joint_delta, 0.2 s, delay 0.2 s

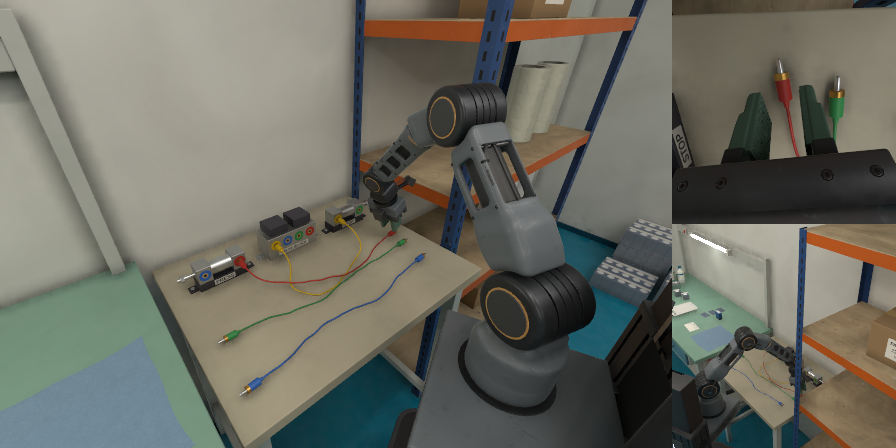R joints 41 37 98 -33 40 89, 400 -382 851, -12 -36 -93, -96 27 2, 28. Torso joints 450. Base. Camera 162 456 1383, 38 -76 -53, -89 -45 -1

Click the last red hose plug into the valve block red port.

R502542489475477532500 B500500500
